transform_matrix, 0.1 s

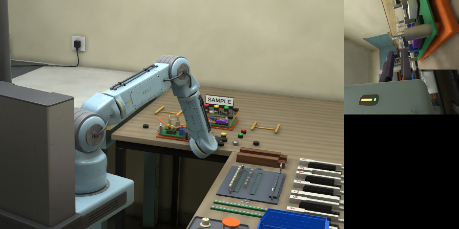R 718 1 58, 72 70 -1, -1 -1 -100, 16. Base. Camera -1162 -1027 775, 82 49 -30, 52 -85 4
matrix: 0.699 -0.011 0.715 0.718 -0.715 -0.006 0.699 0.001 -0.004 -1.000 -0.012 0.058; gripper: 0.016
base: 0.000 0.000 0.000

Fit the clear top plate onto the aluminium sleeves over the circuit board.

matrix: 0.699 -0.003 0.715 0.724 -0.715 0.003 0.699 0.007 -0.004 -1.000 0.000 0.059
